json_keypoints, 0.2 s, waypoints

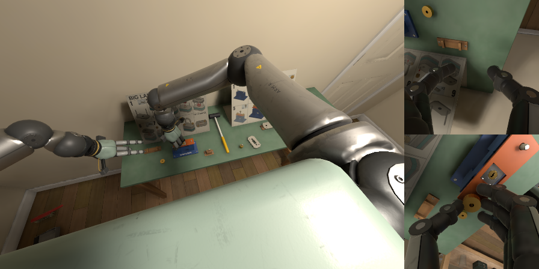R 483 30 962, -1 1 -100, -74 -67 0, 21, tips 0 -19 145, 23 16 146, 0 19 146, -23 15 146. L 468 268 1018, 25 -19 -95, 8 98 -18, 44, tips 0 31 145, 23 -103 129, 0 -30 147, -23 -103 129. Base. Head -16 58. Camera 121 -16 1600, 50 -15 -85, -28 -96 0
{"right": {"points": [484.1, 29.3, 1081.8, 498.5, 43.9, 961.8, 468.0, 16.5, 961.8], "thumb": [0.0, -19.3, 144.8], "index": [23.0, 15.6, 145.6], "middle": [0.0, 19.4, 146.5], "ring": [-23.0, 14.9, 145.8]}, "left": {"points": [438.4, 291.6, 1132.0, 470.5, 299.7, 1012.3, 465.7, 237.0, 1023.8], "thumb": [0.0, 31.5, 144.8], "index": [23.0, -102.5, 129.0], "middle": [0.0, -30.1, 146.6], "ring": [-23.0, -102.5, 128.9]}, "base": [0.0, 0.0, 0.000], "head": [-0.286, 1.021]}

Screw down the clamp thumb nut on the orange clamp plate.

{"right": {"points": [484.0, 28.6, 1081.4, 495.9, 26.5, 961.3, 470.1, 30.9, 961.5], "thumb": [0.0, -14.0, 143.3], "index": [23.0, 16.9, 146.6], "middle": [0.0, 16.6, 145.6], "ring": [-23.0, 15.3, 146.3]}, "left": {"points": [438.7, 291.1, 1131.9, 471.0, 300.0, 1012.2, 465.9, 236.6, 1023.6], "thumb": [0.0, 31.4, 144.8], "index": [23.0, -102.6, 128.8], "middle": [0.0, -30.2, 146.6], "ring": [-23.0, -102.6, 128.8]}, "base": [0.1, 0.5, 0.000], "head": [-0.284, 1.019]}
